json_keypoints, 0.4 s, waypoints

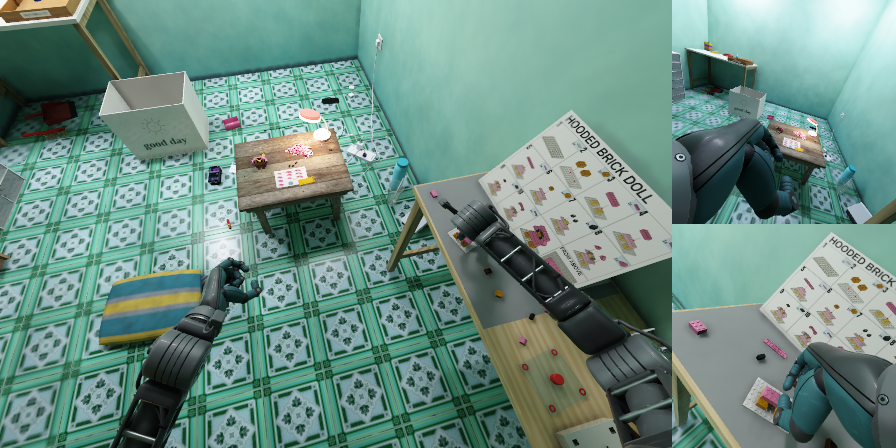R 504 -480 794, 0 1 -100, 30 -96 -1, 1, tips 17 35 106, 18 58 107, 6 43 70, -10 41 62. L 467 120 922, 31 -67 -67, -91 -42 1, 13, tips 18 -27 107, 17 -67 107, 6 -44 74, -10 -40 66. Base. Head -13 60. Camera 225 -15 1516, 49 -11 -87, -23 -97 0
{"right": {"points": [504.9, -480.8, 914.4, 501.3, -470.0, 794.5, 507.4, -489.6, 794.4], "thumb": [17.5, 35.3, 105.9], "index": [18.4, 58.5, 107.3], "middle": [6.5, 43.3, 70.1], "ring": [-9.8, 40.6, 62.3]}, "left": {"points": [430.4, 201.3, 1002.8, 452.6, 113.3, 922.5, 482.3, 127.3, 922.2], "thumb": [17.7, -27.2, 106.6], "index": [17.3, -66.5, 107.4], "middle": [6.1, -43.6, 73.9], "ring": [-9.8, -40.5, 66.1]}, "base": [0.0, 0.0, 0.000], "head": [-0.227, 1.048]}

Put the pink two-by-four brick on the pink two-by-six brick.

{"right": {"points": [503.8, -530.4, 929.5, 506.5, -512.7, 809.6, 500.8, -546.9, 809.4], "thumb": [17.5, 25.6, 107.0], "index": [17.0, 68.4, 107.7], "middle": [6.5, 43.2, 74.0], "ring": [-9.8, 40.1, 65.3]}, "left": {"points": [430.4, 201.1, 1002.2, 452.6, 113.2, 922.0, 482.3, 127.1, 921.7], "index": [17.0, -66.2, 107.3], "middle": [5.8, -43.1, 73.5], "ring": [-9.8, -40.5, 66.2]}}
